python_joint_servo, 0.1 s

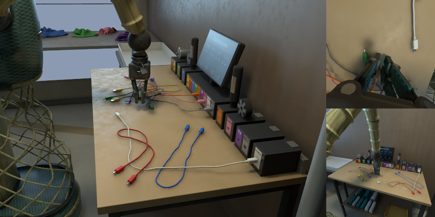R joints 140 15 0 119 -31 -23 117, 629 -308 53, 0 0 -100, -99 14 0, 12. Torso joints 660. Base. Camera 564 -1401 523, 13 89 -43, 99 -13 2
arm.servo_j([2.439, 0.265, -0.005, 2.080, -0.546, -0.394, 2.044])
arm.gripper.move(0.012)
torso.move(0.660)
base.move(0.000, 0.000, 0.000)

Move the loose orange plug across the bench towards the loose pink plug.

arm.servo_j([2.483, 0.294, 0.083, 2.075, -0.638, -0.500, 1.896])
arm.gripper.move(0.000)
